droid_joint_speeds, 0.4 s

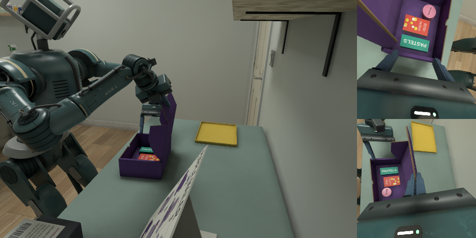R joints 78 35 -58 96 90 -72 -46, 532 -46 264, 27 64 -72, 91 8 41, 2. L joints 77 53 -88 111 98 -56 -33, 428 107 84, 5 -55 -83, -100 -8 0, 90. Torso joints 375. Base. Camera 742 -850 523, -19 92 -35, 98 21 2

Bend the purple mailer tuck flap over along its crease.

[-0.25, 0.28, -0.01, 0.60, -0.65, 0.51, 0.07, 1.00, 0.00, 0.00, 0.00, 0.00, 0.00, 0.00, 0.00, 0.18, 0.000, 0.000, 0.000, 0.000]
